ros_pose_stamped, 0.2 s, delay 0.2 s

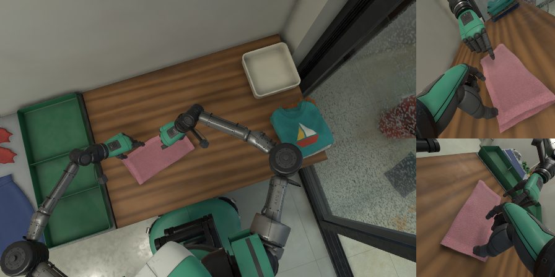R 510 -83 59, 6 1 -100, -23 97 0, 48, tips 15 3 125, 15 90 125, 6 44 74, -10 40 66, -21 39 60. L 523 79 58, -7 -17 -98, -26 95 -15, 49, tips 15 -3 124, 15 -90 126, 6 -44 75, -10 -40 66, -21 -39 59. Base. Camera 301 -155 1164, 16 -5 -99, -32 -95 0
right_pose: {position: {x: 0.5102, y: -0.0835, z: 0.0591}, orientation: {x: -0.113, y: 0.993, z: 0.003, w: 0.031}}
right_gripper: {position: 0.0485}
right_thumb: {thumb_x: 0.0152, thumb_y: 0.0034, thumb_z: 0.1247}
right_index: {index_x: 0.0150, index_y: 0.0901, index_z: 0.1251}
right_middle: {middle_x: 0.0061, middle_y: 0.0435, middle_z: 0.0743}
right_ring: {ring_x: -0.0096, ring_y: 0.0403, ring_z: 0.0662}
right_little: {little_x: -0.0214, little_y: 0.0387, little_z: 0.0597}
left_pose: {position: {x: 0.5234, y: 0.0788, z: 0.0576}, orientation: {x: 0.127, y: -0.987, z: 0.082, w: 0.046}}
left_gripper: {position: 0.0485}
left_thumb: {thumb_x: 0.0149, thumb_y: -0.0033, thumb_z: 0.1244}
left_index: {index_x: 0.0151, index_y: -0.0900, index_z: 0.1255}
left_middle: {middle_x: 0.0060, middle_y: -0.0436, middle_z: 0.0746}
left_ring: {ring_x: -0.0096, ring_y: -0.0400, ring_z: 0.0659}
left_little: {little_x: -0.0213, little_y: -0.0392, little_z: 0.0594}
base: {forward: 0.0000, left: 0.0000, turn_left: 0.000}

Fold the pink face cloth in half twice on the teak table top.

right_pose: {position: {x: 0.4756, y: -0.0507, z: 0.0589}, orientation: {x: -0.127, y: 0.990, z: 0.005, w: 0.054}}
right_gripper: {position: 0.0483}
right_thumb: {thumb_x: 0.0152, thumb_y: 0.0035, thumb_z: 0.1247}
right_index: {index_x: 0.0151, index_y: 0.0902, index_z: 0.1251}
right_ring: {ring_x: -0.0097, ring_y: 0.0404, ring_z: 0.0663}
right_little: {little_x: -0.0212, little_y: 0.0386, little_z: 0.0597}
left_pose: {position: {x: 0.5321, y: 0.0454, z: 0.0556}, orientation: {x: 0.130, y: -0.990, z: 0.042, w: 0.018}}
left_gripper: {position: 0.0486}
left_thumb: {thumb_x: 0.0149, thumb_y: -0.0029, thumb_z: 0.1243}
left_index: {index_x: 0.0151, index_y: -0.0902, index_z: 0.1255}
left_middle: {middle_x: 0.0058, middle_y: -0.0435, middle_z: 0.0746}
left_ring: {ring_x: -0.0097, ring_y: -0.0399, ring_z: 0.0663}
left_little: {little_x: -0.0210, little_y: -0.0392, little_z: 0.0598}
base: {forward: 0.0000, left: 0.0002, turn_left: 0.000}
